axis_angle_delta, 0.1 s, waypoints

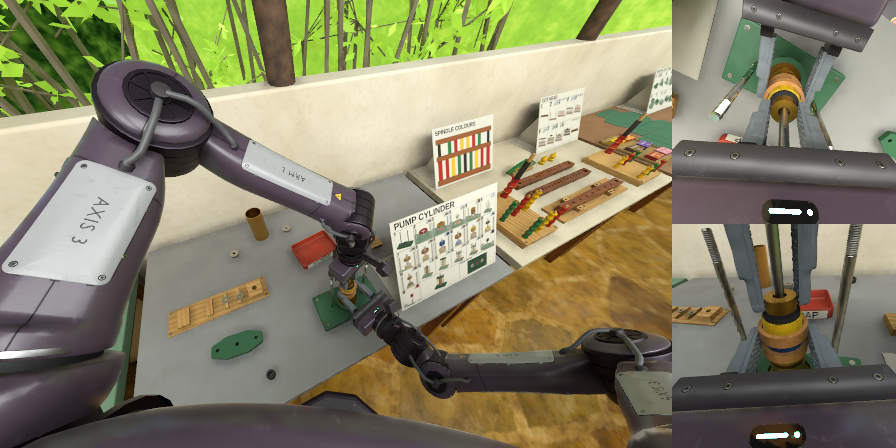R 434 0 99, 69 71 -17, 72 -70 0, 49. L 438 4 148, 0 0 -100, -82 58 0, 29. Base. Camera 135 7 711, 67 7 -74, 10 -99 0

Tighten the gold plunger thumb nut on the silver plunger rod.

right position: 0.0 0.0 -0.1; rotation: -0.69 0.10 -0.71 0.6; gripper: 4.1
left position: 0.0 -0.1 0.0; rotation: -0.01 0.00 -1.00 27.5; gripper: 1.8
base: 0.0 0.1 0.0
